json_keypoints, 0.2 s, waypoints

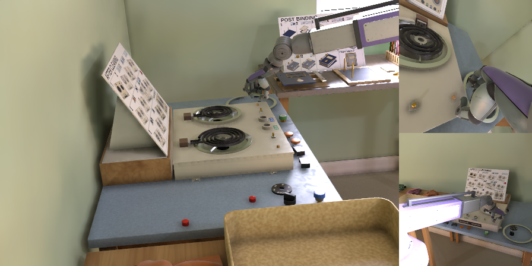R 718 -192 77, -2 2 -100, 82 -57 -3, 7, tips 17 29 104, 18 67 105, 6 36 87, -8 31 78, -18 32 70. Base. Camera 744 1480 662, 11 -91 -39, -99 -9 -8
{"arm": {"points": [720.3, -194.3, 197.4, 706.7, -184.5, 77.8, 729.2, -199.9, 77.1], "thumb": [17.4, 29.1, 104.0], "index": [18.2, 66.6, 105.3], "middle": [6.5, 36.1, 86.8], "ring": [-8.4, 31.5, 78.2], "little": [-18.1, 31.9, 70.4]}, "base": [0.0, 0.0, 0.000]}

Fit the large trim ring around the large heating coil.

{"arm": {"points": [685.7, -250.7, 187.6, 672.2, -243.1, 67.9, 696.8, -255.1, 67.4], "thumb": [17.4, 29.0, 104.0], "index": [18.1, 66.7, 105.3], "middle": [6.3, 35.5, 86.6], "ring": [-8.2, 30.8, 77.2], "little": [-17.9, 32.0, 70.9]}}
